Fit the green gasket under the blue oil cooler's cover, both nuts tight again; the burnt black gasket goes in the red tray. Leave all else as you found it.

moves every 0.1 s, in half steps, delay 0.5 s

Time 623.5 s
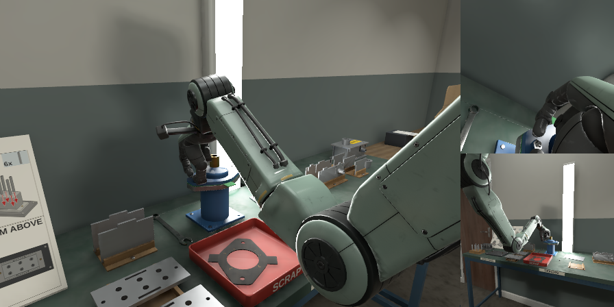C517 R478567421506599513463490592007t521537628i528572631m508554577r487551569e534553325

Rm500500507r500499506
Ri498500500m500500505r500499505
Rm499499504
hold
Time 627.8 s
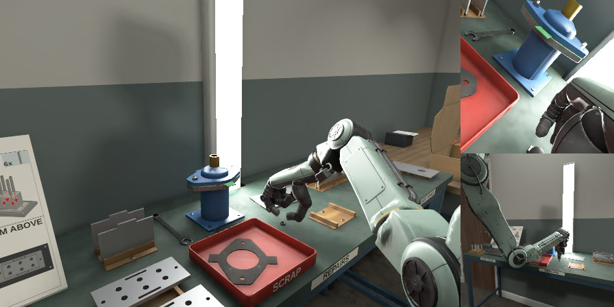C517 R533595420496600503418495558006t522538628i524575631m507552589r487549579e566560322

R499522502500494500500
R500520500
R500512500
R500504500
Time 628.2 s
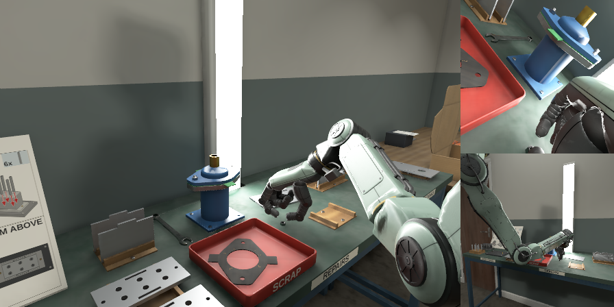C517 R534597421496600502409496541006t522538628i524575631m507552589r487549579e567557327

hold
hold
R500498500t500503500i500497500
R500494500t500505500i500495500
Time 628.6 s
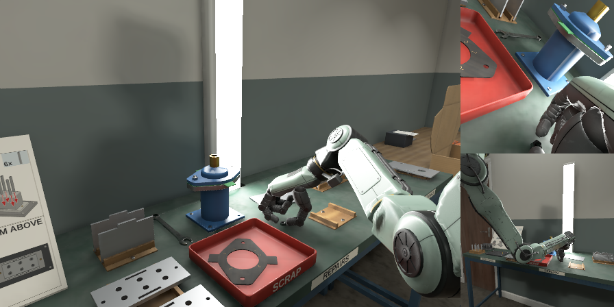C517 R534601421496600502408496539006t522538628i524575630m507552589r487549579e567557328

hold
Ri500495500
Rt500502500i501495500
Rt500498500i500499500
Rt501502499i501497498m500500499r500500499
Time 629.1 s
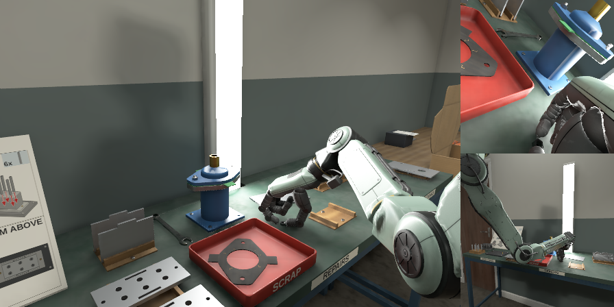C517 R534601421496600502408496539001t522542628i524571631m507552589r487549579e567557328

Rt501505497i501495496m501500496r500500496
Rt501507497i501493496
Rm500500496r500500496
Rt501508496i501492496m500500496r500500497
